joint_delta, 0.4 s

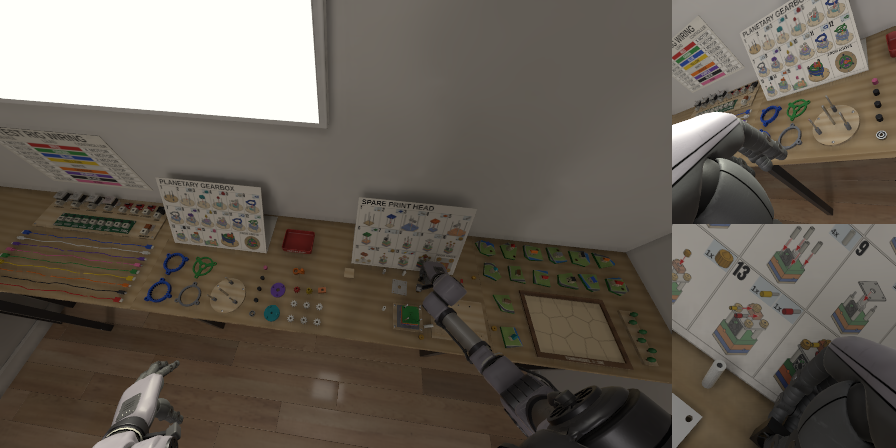R joints -15 22 75 -9 -32 52, 346 -493 30, 0 0 -100, 82 -58 0, 5, tips 15 36 124, 21 58 125, 5 56 126, -11 40 61, -27 37 56. L joints -19 19 133 11 -76 14, 369 320 271, 0 0 -100, -100 0 0, 96, tips 15 12 123, 26 -105 124, 5 -106 125, -16 -106 122, -40 -102 103. Torso joints 762. Base. Head -28 58. Camera 221 -32 961, 47 -25 -85, -47 -88 0

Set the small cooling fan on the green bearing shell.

R481510548510469501495t501513496i500494498m500494497r500501496l500501497 L500499500500500500500
